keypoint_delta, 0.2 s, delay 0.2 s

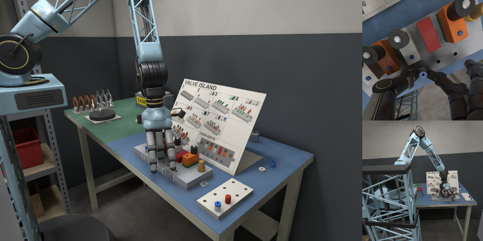R -78 385 700, 5 100 -7, 21 -7 -97, 11, tips 0 -18 176, 30 98 175, 0 17 178, -30 97 175. Base. Camera 443, 0 35 94, 100 0 0

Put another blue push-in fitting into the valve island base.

R500505500503499490498500511t500504499i500499500m500493498r500500500 B500500500
